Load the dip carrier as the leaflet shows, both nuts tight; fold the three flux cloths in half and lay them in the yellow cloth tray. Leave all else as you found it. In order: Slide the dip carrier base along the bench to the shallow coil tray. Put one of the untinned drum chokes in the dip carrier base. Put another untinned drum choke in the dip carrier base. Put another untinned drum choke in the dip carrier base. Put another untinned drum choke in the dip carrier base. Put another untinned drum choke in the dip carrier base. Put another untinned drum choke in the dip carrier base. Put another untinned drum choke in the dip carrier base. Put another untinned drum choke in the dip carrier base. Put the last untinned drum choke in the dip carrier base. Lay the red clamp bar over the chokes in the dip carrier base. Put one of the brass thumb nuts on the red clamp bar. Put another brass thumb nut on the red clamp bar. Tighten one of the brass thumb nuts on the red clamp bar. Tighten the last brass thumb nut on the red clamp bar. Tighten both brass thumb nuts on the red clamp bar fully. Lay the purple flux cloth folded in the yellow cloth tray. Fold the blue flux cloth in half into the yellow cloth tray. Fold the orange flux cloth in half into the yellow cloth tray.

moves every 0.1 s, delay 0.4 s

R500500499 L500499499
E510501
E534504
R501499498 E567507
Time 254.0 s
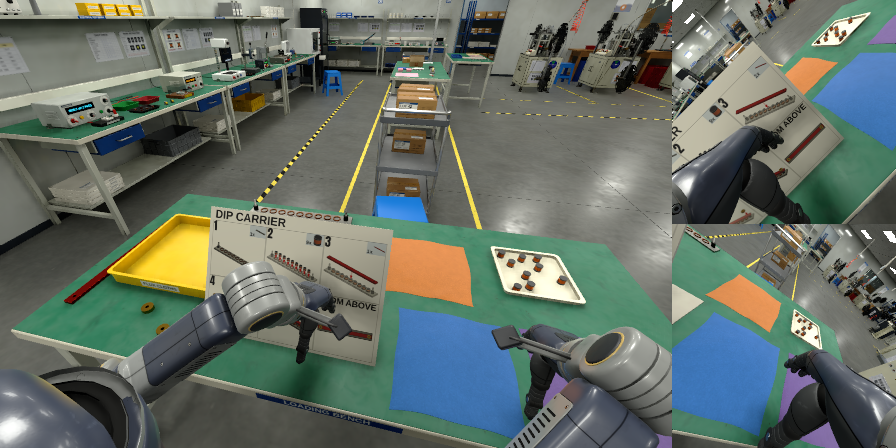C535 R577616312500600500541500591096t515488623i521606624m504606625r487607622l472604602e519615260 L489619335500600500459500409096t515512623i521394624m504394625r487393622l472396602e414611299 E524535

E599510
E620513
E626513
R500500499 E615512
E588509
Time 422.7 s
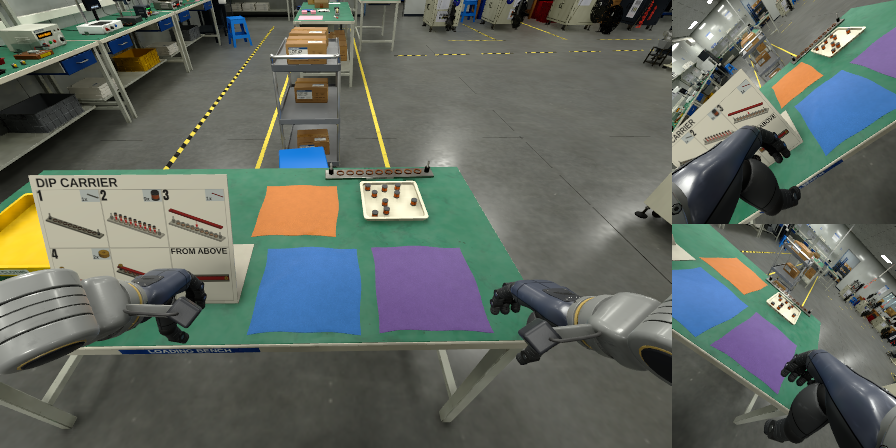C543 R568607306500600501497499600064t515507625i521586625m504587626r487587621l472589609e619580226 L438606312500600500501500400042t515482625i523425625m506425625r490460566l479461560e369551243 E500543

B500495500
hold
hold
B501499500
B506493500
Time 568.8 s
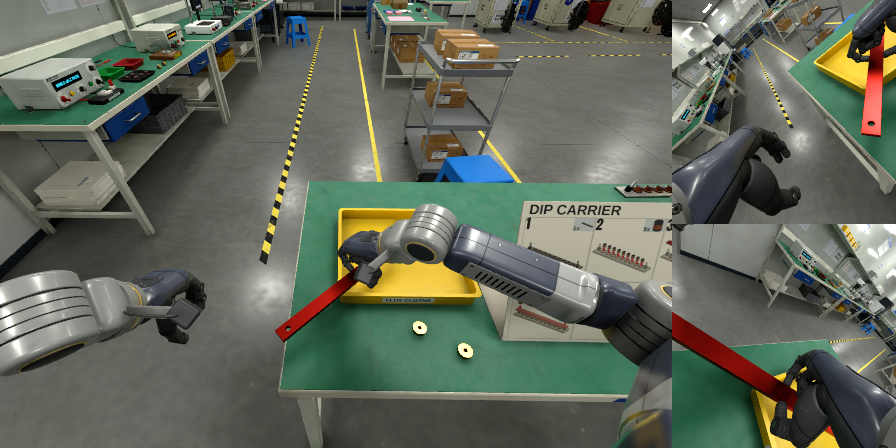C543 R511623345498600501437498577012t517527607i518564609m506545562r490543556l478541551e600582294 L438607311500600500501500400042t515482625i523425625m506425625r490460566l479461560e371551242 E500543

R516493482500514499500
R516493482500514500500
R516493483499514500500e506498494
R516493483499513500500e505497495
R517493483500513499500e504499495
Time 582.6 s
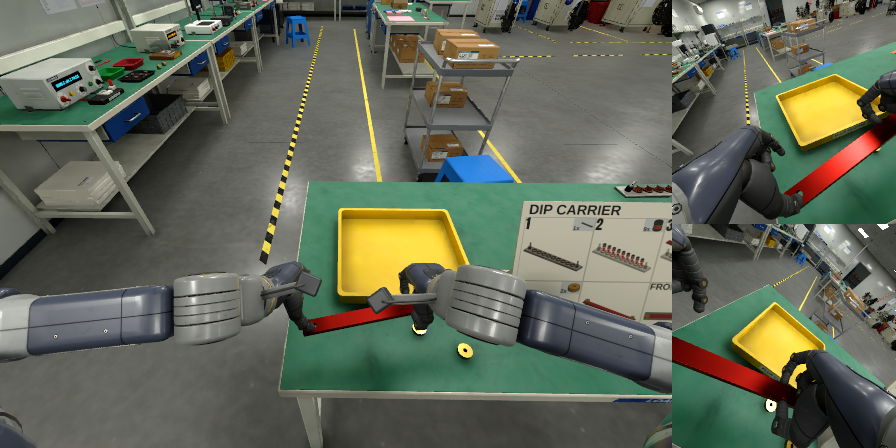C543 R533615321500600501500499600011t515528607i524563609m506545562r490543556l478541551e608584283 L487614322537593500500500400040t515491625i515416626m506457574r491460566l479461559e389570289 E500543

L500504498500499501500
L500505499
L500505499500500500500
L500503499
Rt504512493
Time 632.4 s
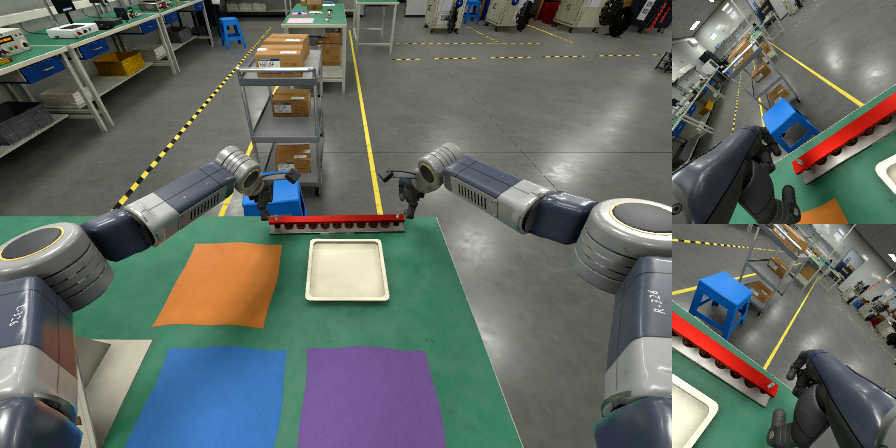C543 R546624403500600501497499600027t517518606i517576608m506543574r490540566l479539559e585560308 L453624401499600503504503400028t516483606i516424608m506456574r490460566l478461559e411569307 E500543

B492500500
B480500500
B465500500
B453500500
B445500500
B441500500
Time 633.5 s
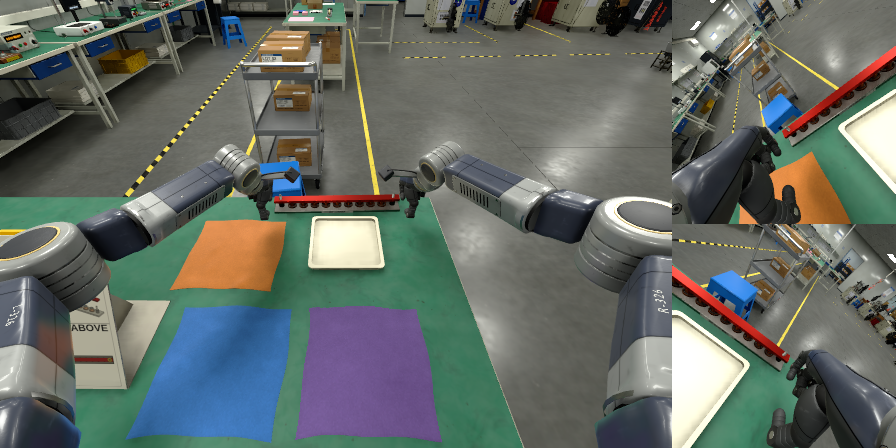C543 R546624403500600501497499600027t517518606i517576608m506543574r490540566l479539559e585560308 L453623401499600503504503400028t516483606i516424608m506456574r490460566l478461559e410569307 E500543

B492500500
hold
hold
hold
hold
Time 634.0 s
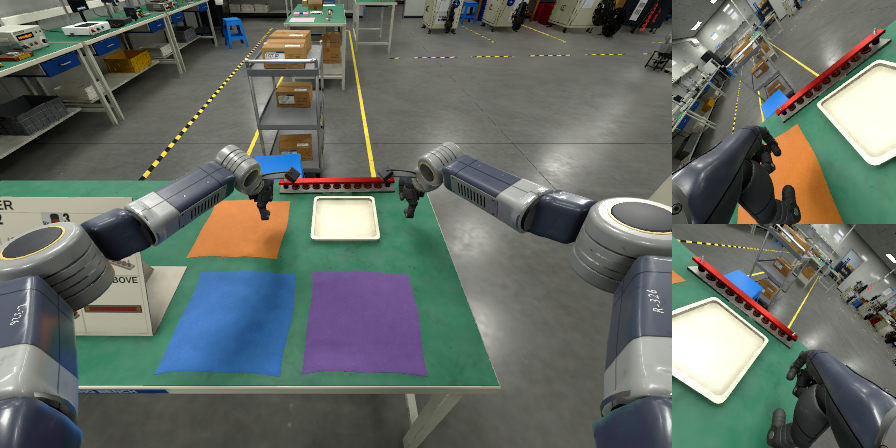C543 R546624404500600501497499600027t517518606i517576608m506543574r490540566l479539559e584561310 L453624402499600503504503400028t516483606i516424608m506456574r490460566l478461559e411570309 E500543

hold
hold
hold
hold
hold
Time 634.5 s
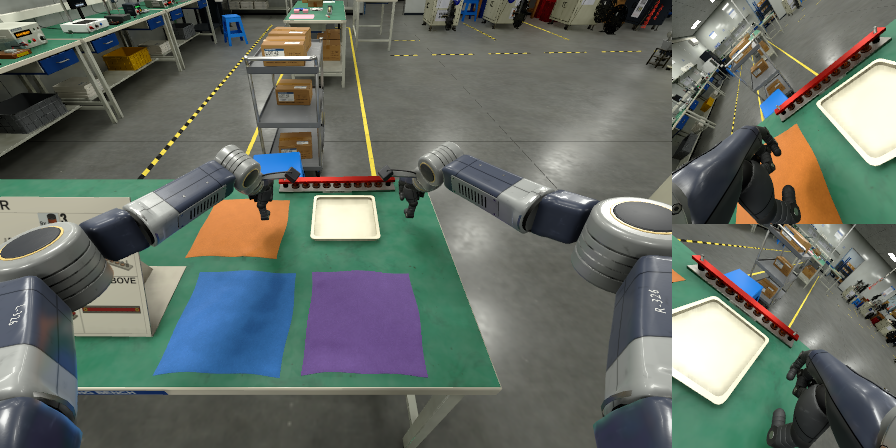C543 R545624403500600501497499600027t517518606i517576608m506543574r490540566l479539559e585560308 L453624401499600502504502400028t516483606i516424608m506456574r490460566l478461559e411569307 E500543

R500499491 L500498492
R501498483 L500498484
R501498475 L500499476
R501498468 L502499469
R502498460e523488484 L501498461499501500500e478498485
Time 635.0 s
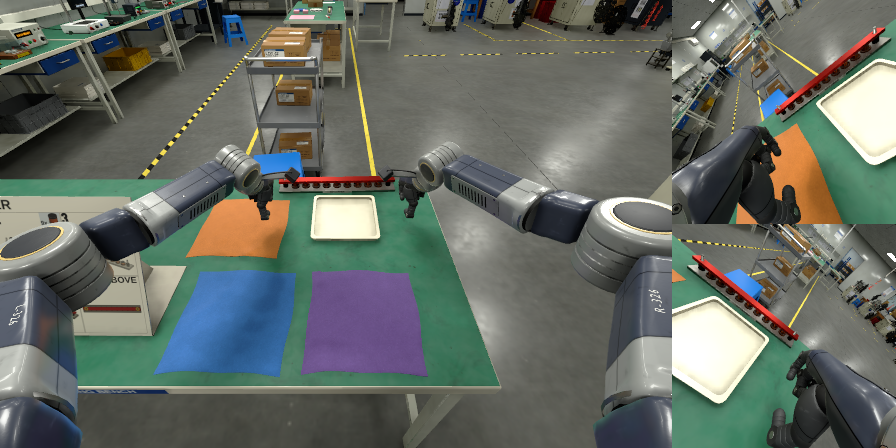C543 R545624403500600501497499600027t517518606i517576608m506543574r490540566l479539559e585560308 L453624401499600502504502400028t516483606i516424608m506456574r490460566l478461559e411569307 E500543

R502498454499501500500e524486481 L501498455e476498482
R501498451e523489480 L502498452e478502481
R501498451e522492479 L502499452e480502481
R502498452e520492479 L502499453499501500500e481501481
R502499451499501500500e518493479 L502499453e482500481
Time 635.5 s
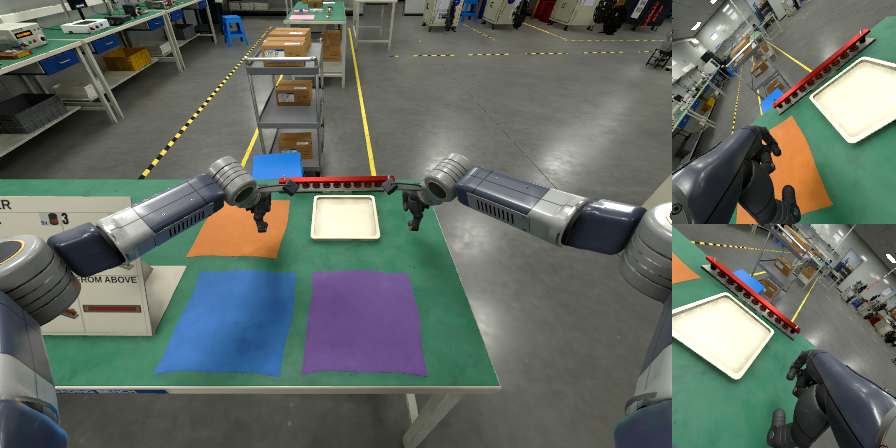C543 R546624389500600501497499600027t517518606i517576608m506543574r490540566l479539559e596556301 L454624387499600502503503400028t516483606i516424608m506456574r490460566l478461559e401569301 E500543

R501498451e517494479 L502498452e483501481
R501498451e516495479 L501498453499501500500e486502482
R502498452e514496478 L501499453e488502482
R502498452e513497478 L502499453e488501483
R502498451e512498478 L502498453499501500500e490501484
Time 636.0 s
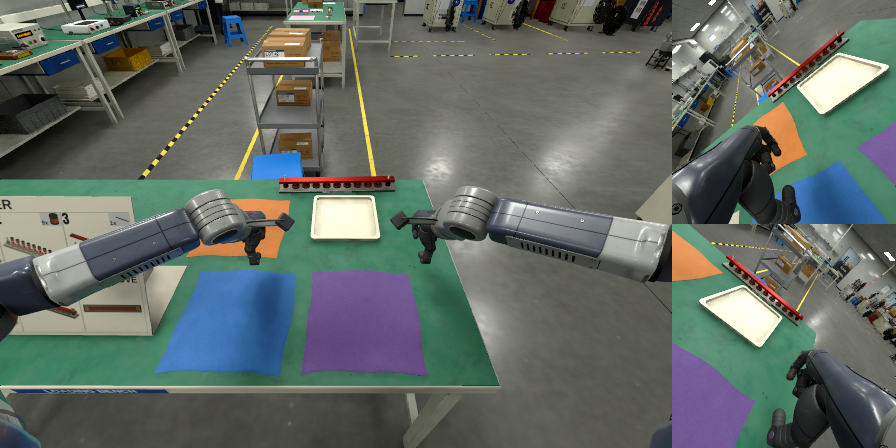C543 R547623363500600501499499600027t517518606i517576608m506543574r490540566l479539559e608551289 L455623362499600502502502400028t516483606i516424608m506456574r490460566l478461559e389570290 E500543

R501498451500501500500e511498479 L502498453e490502484
R501499452e510498479 L501498453e492502485
R501499453 L501499453e493502486
R501499459 L502499459499501500500e495502489
R501499466 L502499467e497501493
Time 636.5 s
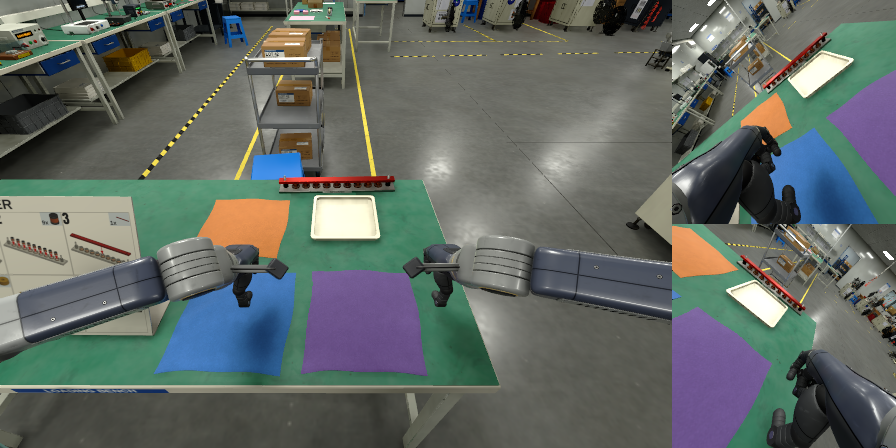C543 R548622336500600501499499600027t517518606i517576608m506543574r490540566l479539559e617549276 L455622336500600502501502400028t516483606i516424608m506456574r490460566l478461559e382571279 E500543

R501499474 L501500476
R501499482499501500500 L500500483499500500500
R500500490 L500500490
R500500497
hold
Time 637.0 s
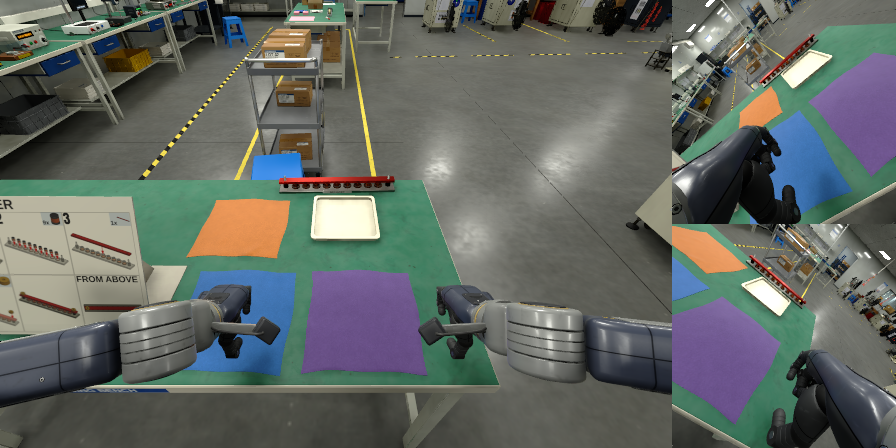C543 R548622313500600501500499600027t517518606i517576608m506543574r490540566l479539559e622548265 L456621313500600501500501400028t516483606i516424608m506456574r490460566l478461559e378572272 E500543

hold
hold
hold
R500500500 L500500500
hold
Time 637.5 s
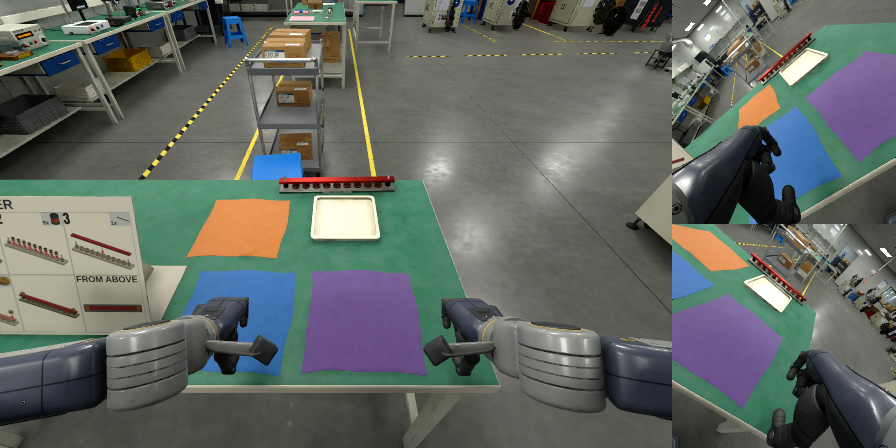C543 R549621308500600500501500600027t517518606i517576608m506543574r490540566l479539559e622549263 L456622309500600500500500400028t516483606i516424608m506456574r490460566l478461559e378573271 E500543

hold
R500500499
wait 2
B500503500
B500507500
B500512500
B500517500
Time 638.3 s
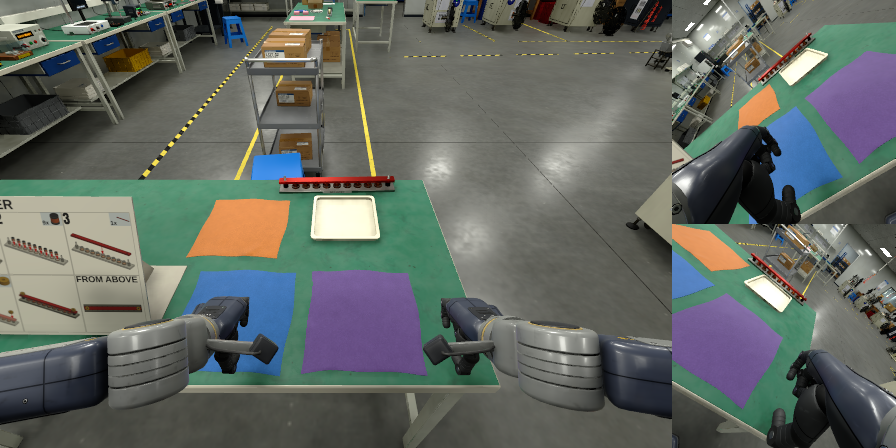C543 R549622309500600500501500600027t517518606i517576608m506543574r490540566l479539559e622549263 L456622309500600500500500400028t516483606i516424608m506456574r490460566l478461559e378573271 E500543

B500523500
B501527501
B501532501
B500536501
B500540500
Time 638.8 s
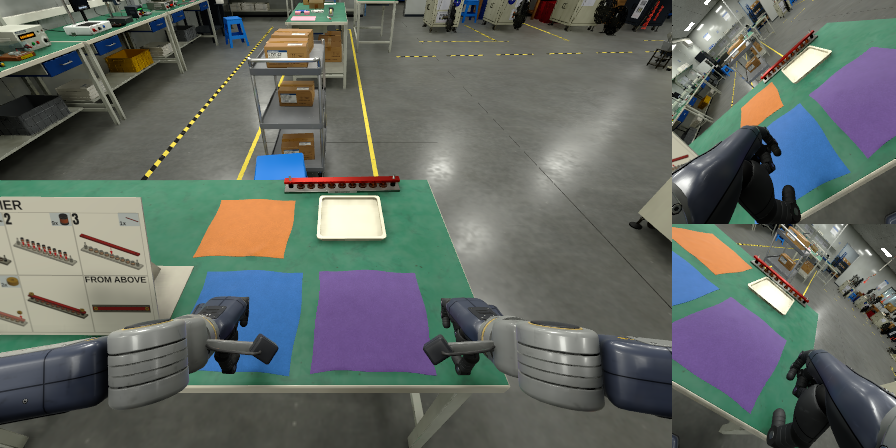C543 R548622309499600500501500600027t517518606i517576608m506543574r490540566l479539559e623549263 L456622309500600500500500400028t516483606i516424608m506456574r490460566l478461559e379573271 E500543

B501544500
B501549501
B500552501
B500555501
B501559501
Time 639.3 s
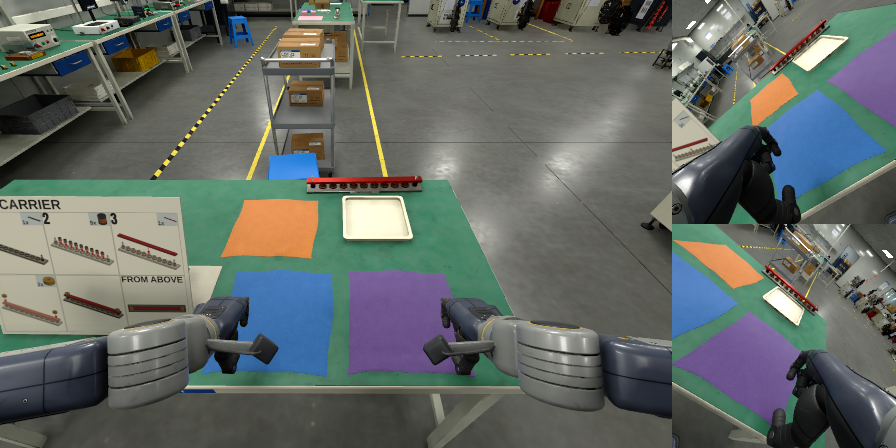C543 R548622309499600500501500600027t517518606i517576608m506543574r490540566l479539559e624549263 L456622309500600500500500400028t516483606i516424608m506456574r490460566l478461559e380573271 E500543

B501562501
B501564501
B501566501
B501568501
B501570501
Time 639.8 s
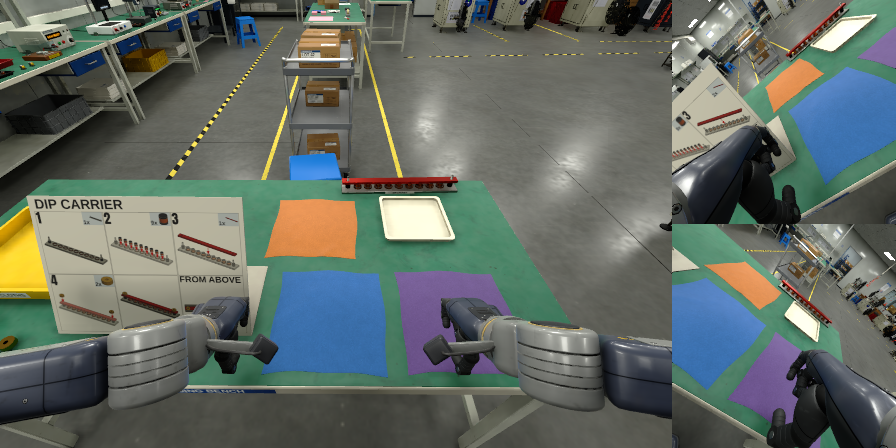C543 R548622309499600500501500600027t517518606i517576608m506543574r490540566l479539559e625549263 L456622309500600500500500400028t516483606i516424608m506456574r490460566l478461559e381573272 E500543

B501572501
B501573501
B501573501
B501573501
B501573501
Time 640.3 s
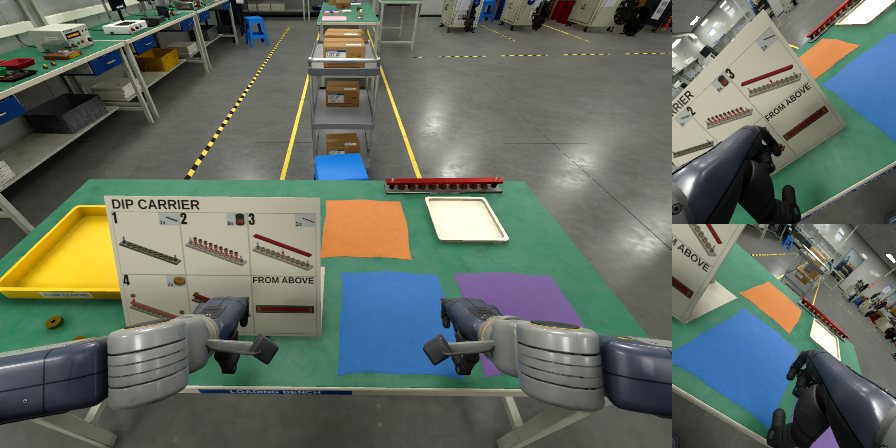C543 R548622309500600500501500600027t517518606i517576608m506543574r490540566l479539559e626549263 L456622309500600500500500400028t516483606i516424608m506456574r490460566l478461559e382573271 E500543

B501573501
B501572501
B501571501
B501569501
B501568501
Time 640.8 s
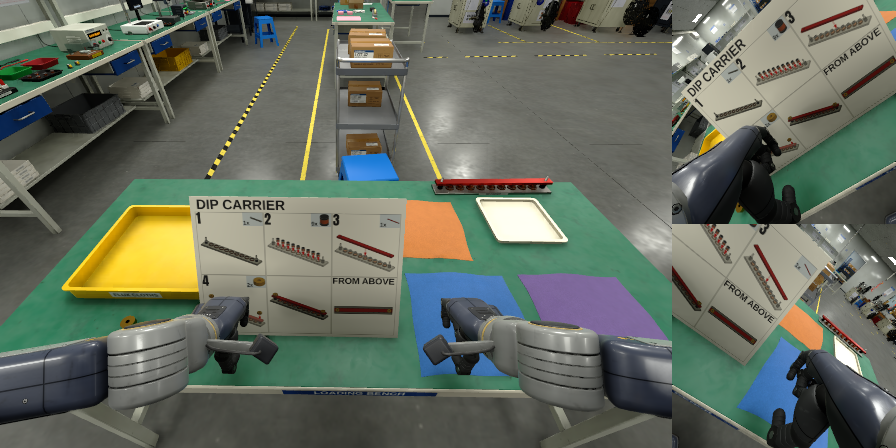C543 R549622309500600500501500600027t517518606i517576608m506543574r490540566l479539559e626549263 L456622309500600500500500400028t516483606i516424608m506456574r490460566l478461559e382573271 E500543

B500566501
B500563501
B501560501
B501558500
B501555500
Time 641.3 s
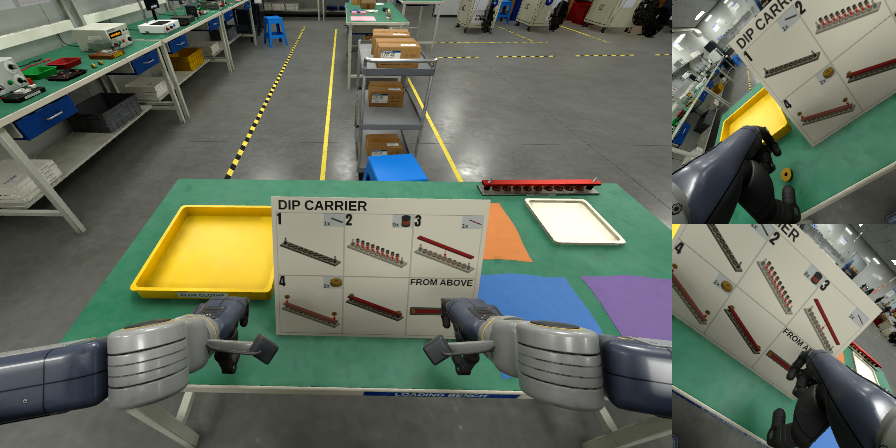C543 R549622309500600500501500600027t517518606i517576608m506543574r490540566l479539559e626549263 L457622309500600500500500400028t516483606i516424608m506456574r490460566l478461559e382573271 E500543

B501551501
B501547501
B500543501
B500538500
B500534500
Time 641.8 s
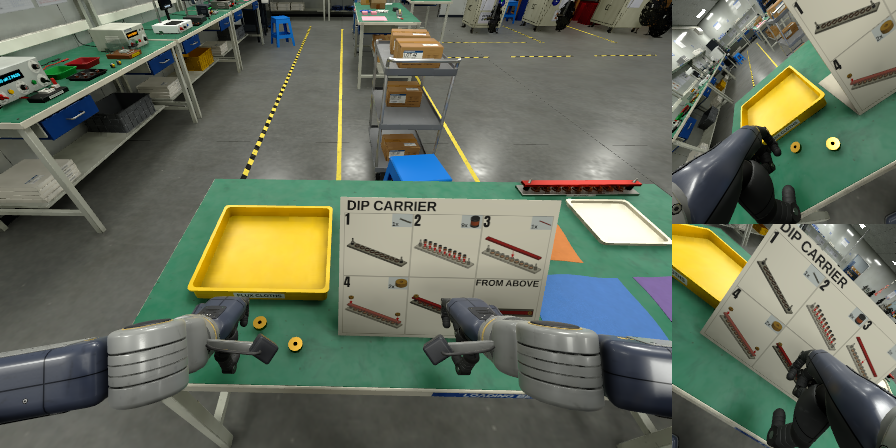C543 R549622309500600500501500600027t517518606i517576608m506543574r490540566l479539559e626549263 L457622309500600500500500400028t516483606i516424608m506456574r490460566l478461559e381573271 E500543

B501530500
B501525501
B500520501
B500516500
B500511500
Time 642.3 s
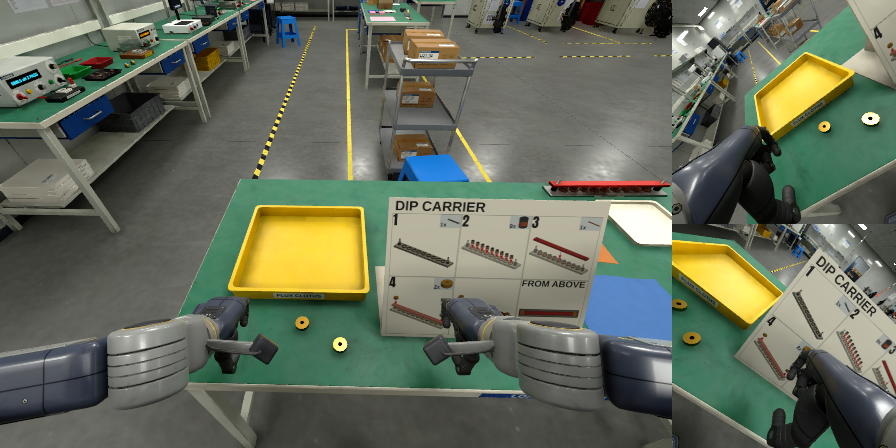C543 R549622309500600500501500600027t517518606i517576608m506543574r490540566l479539559e624549263 L457622309500600500500500400028t516483606i516424608m506456574r490460566l478461559e380573271 E500543

B500505500
hold
hold
hold
hold
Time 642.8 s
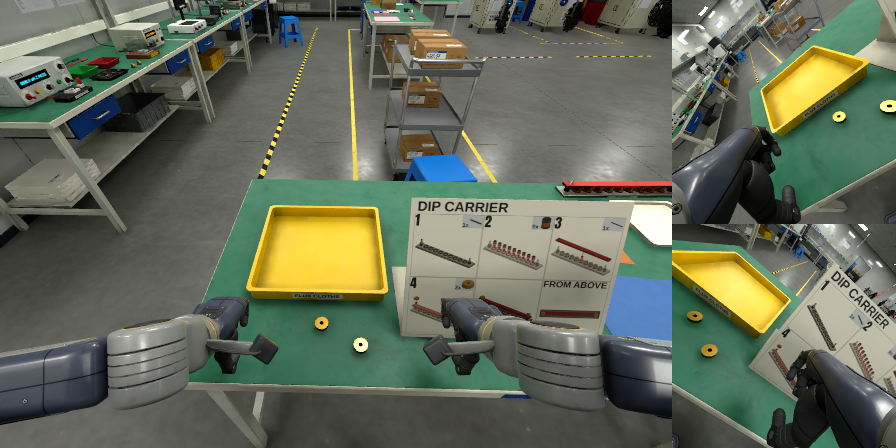C543 R549622309500600500501500600027t517518606i517576608m506543574r490540566l479539559e623549263 L457622309500600500500500400028t516483606i516424608m506456574r490460566l478461559e379573271 E500543

hold
hold
Lt501502504i499497506
Lt504509512i498488514
Lt500518517i499478516
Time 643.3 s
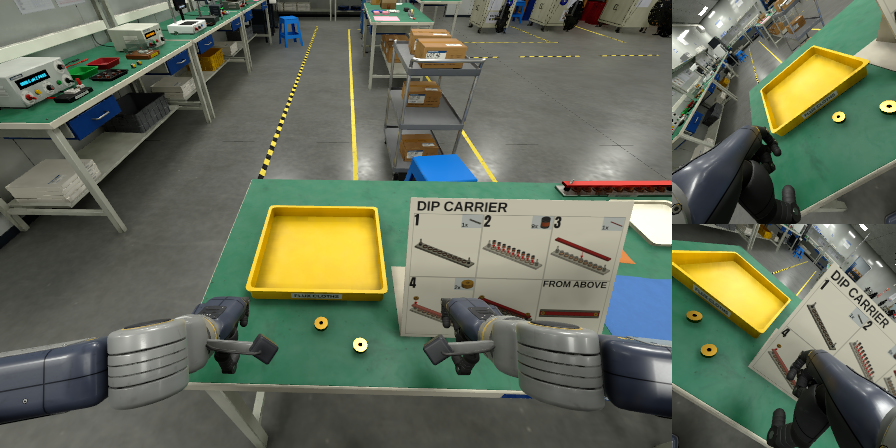C543 R549622309500600500501500600027t517518606i517576608m506543574r490540566l479539559e622549263 L456622309500600500500500400028t516483606i516424608m506456574r490460566l478461559e378573271 E500543

Lt497525512i500476509
Lt498519505
Lt499511499
Lt500504499
hold
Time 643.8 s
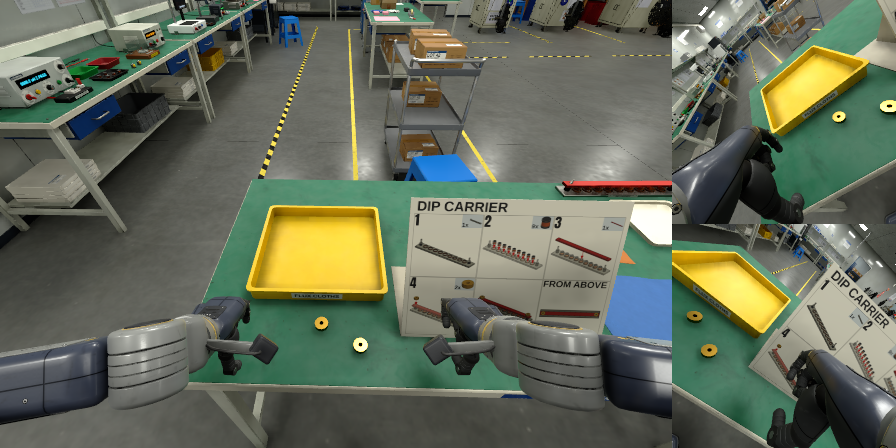C543 R549622309500600500501500600027t517518606i517576608m506543574r490540566l479539559e622549263 L456622309500600500500500400051t518496622i514404624m506456574r490460566l478461559e378573271 E500543

hold
Ri499500500
Rt500498504i499503506
Rt503491512i498512514
Rt500481517i499523516
Rt496476512i500524509
Rt498481505
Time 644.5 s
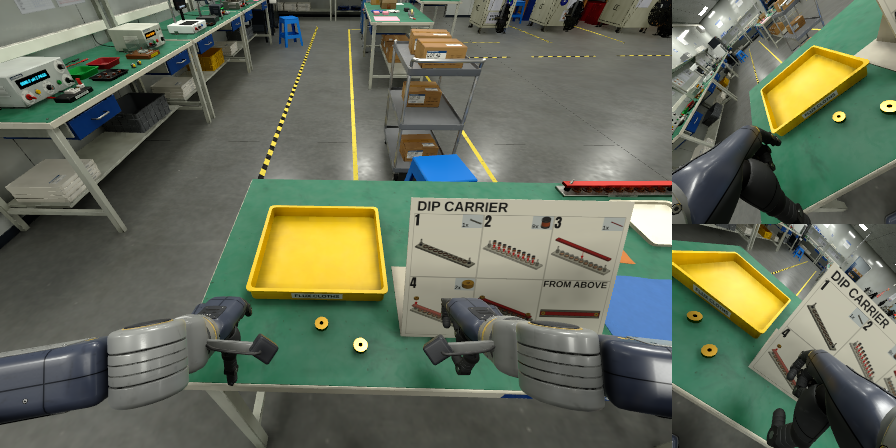C543 R549622309500600500501500600027t517518606i516576608m506543574r490540566l479539559e622549263 L456622309500600500500500400072t515512623i515395624m506456574r490460566l478461559e378573271 E500543

Rt500489500
Rt500495499i500501500
hold
Rt499504501i500497501 Lt500496501i500503501
Rt500512501i500489501 L503501501t500489501i500511501
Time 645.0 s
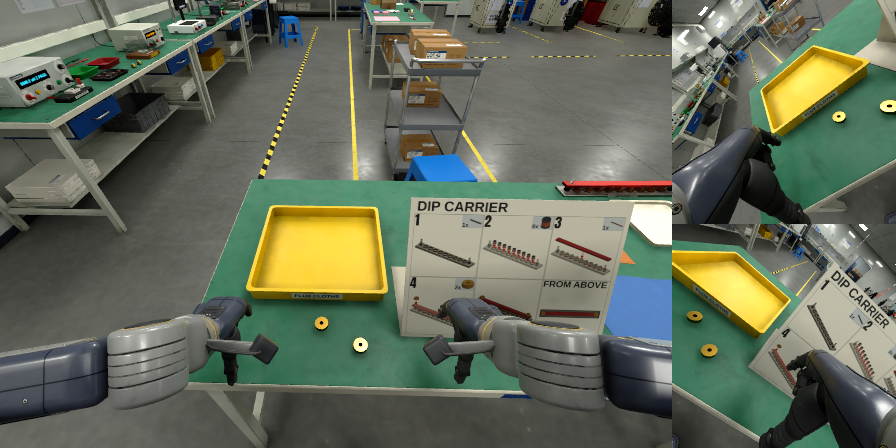C543 R549622309500600500501500600068t515491624i515605624m506543574r490540566l479539559e622549263 L456622309500600500500500400072t515512623i515395624m506456574r490460566l478461559e378573271 E500543

Rt500515501i500488501 L507502503500501500500i500514501
Rt500512500i500488500 L511503506t500487500i500513500
Rt500511500i500489500 L514503508500501500500t500488500i500513500
Rt500513500i500488500 L518505510500502500500t500487500i500513500
Rt500512500i500489500 L521506512500503500500t500496500i500503500
Rt500505500i500497500 L522506513t500493500i500505500r500500499e519505526
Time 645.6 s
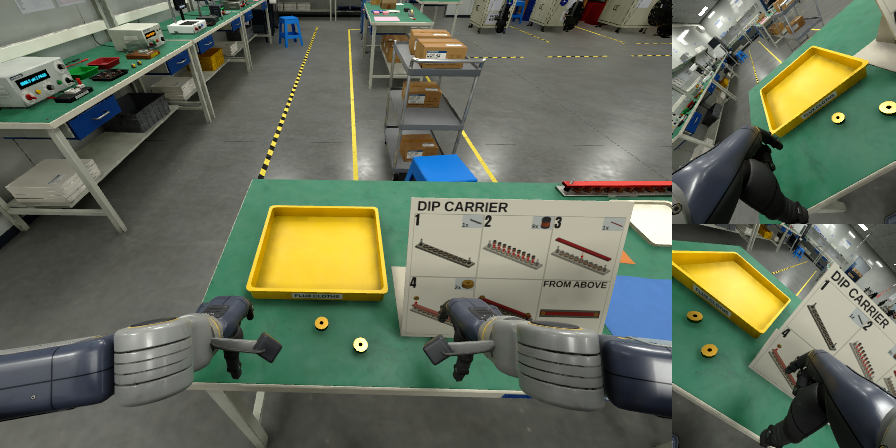C543 R549622309500600500501500600055t516499625i515594626m506543574r490540566l479539559e622549263 L458622310500600500499500400057t515503624i515405625m506456574r490460566l478461559e379574274 E500543

Rt499500500i500498500 L522506513500502500500t500498500r500501500e520504524
Rt500501500i500496500 L522506513501503500500t500496500i500505500r500501500e519504521
Rt500508499i501489499m500500498r500501498l500500498 L522506513t500496500r500500501e519505519
Rt500502500i500498500m500501500r500500501l500499500 L522506513500502499500t500499500r500499500e520505517
Ri500502500r500500501 L522506513500503500500t500493499i501508499m500500499r500499499l501500499
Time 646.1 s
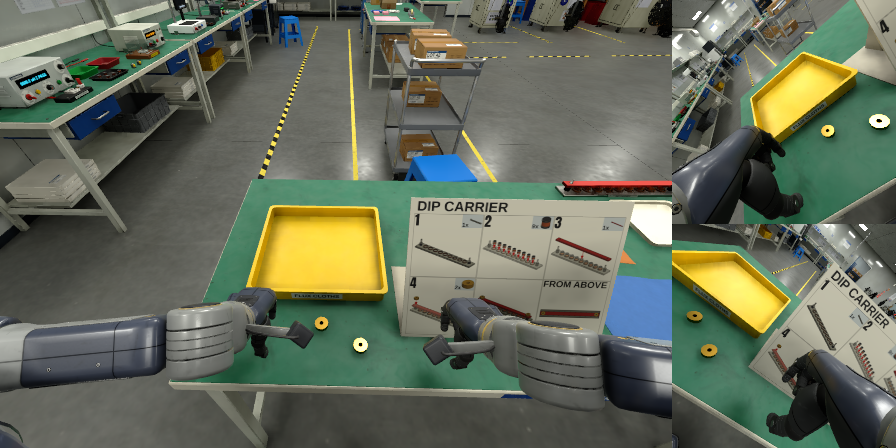C543 R549622309500600500501500600030t515515625i515579626m506543574r490540566l479539559e622549263 L468625316500600500496500400037t515490624i515418625m506456574r490460566l478461559e388577287 E500543

Rm500500501 L522506513t500498500i500501500m500500501r500500499l501500500
L522506513500502499500t500495500i500504500m500500499
L521506512500503499500t499501501i499496501m500500501r500500501l500500501
L519507511
L512511507501501500500t500502500i500497500e511503506
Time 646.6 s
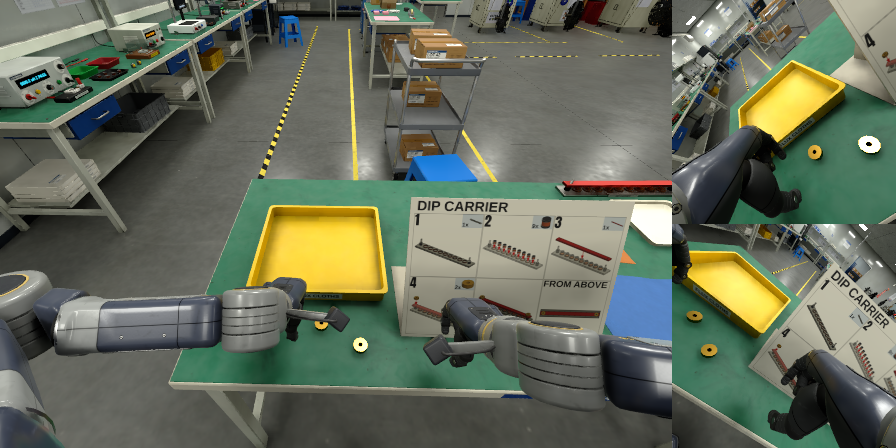C543 R549621309500600500501500600026t515518624i515575625m506544574r490540566l478539559e622549263 L480629324500600500491500400028t515484624i515425625m506456574r490460566l479461559e399579297 E500543

L503515502e503504500
L499514499e499506497
L499509498e499504498
L499504499
hold
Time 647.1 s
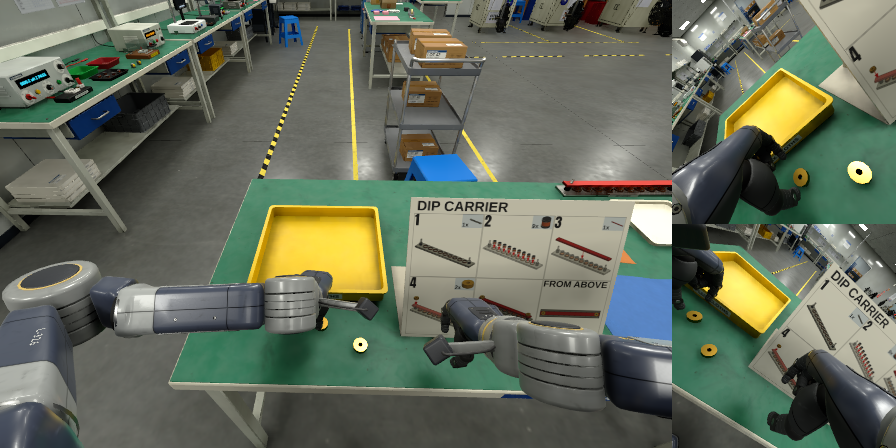C543 R548622308500600500501500600028t515517625i515576625m506543574r490540566l478538559e622549263 L491633330500600500487500401027t515482625i515424626m506457574r490460566l479461560e408582303 E500543

L500500499
hold
L499500499
L499501499
L498502499
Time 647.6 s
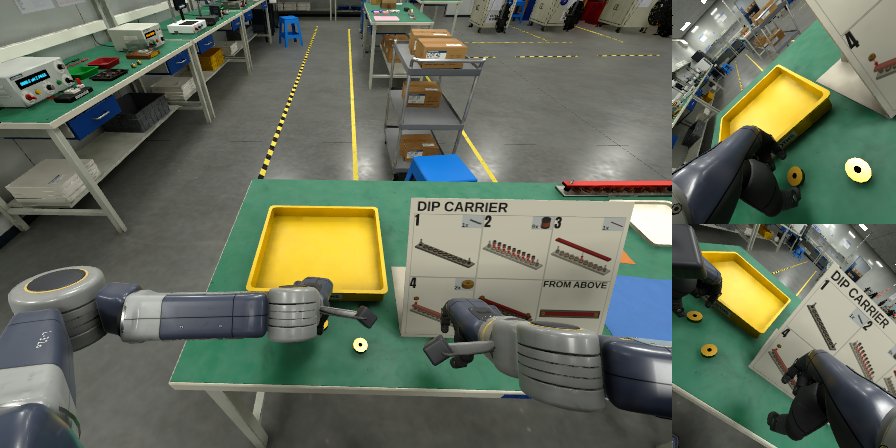C543 R549622308500600500501500600028t515517625i515576625m506543574r490540566l478538559e622549263 L491638330500600500487500401028t515483624i515423625m506456575r490460566l479461560e408584302 E500543

L498504500
L498505500
L498505500
L499505500
L500505499
L500505499
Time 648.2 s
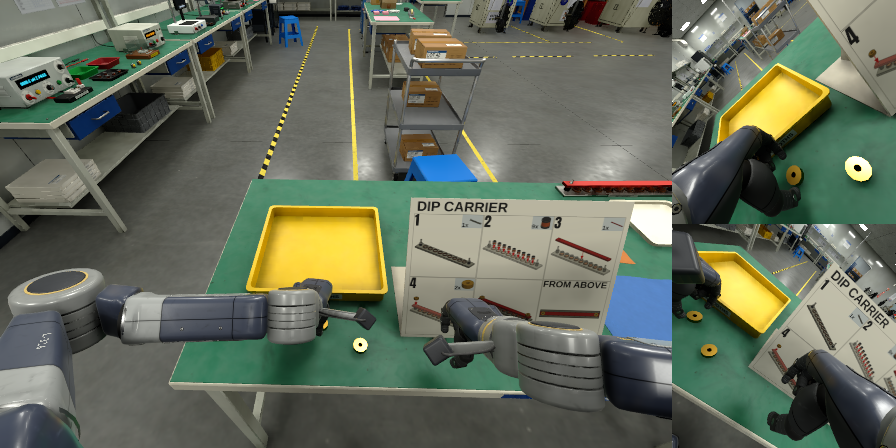C543 R549622308500600500501500600028t515517625i515576625m506543574r490540566l478538559e622549263 L490640331500600500487500401028t515483624i515423625m506456575r490460566l479461560e408584302 E500543

L499505499
L499505499
L499505499
L500504499
L500503499
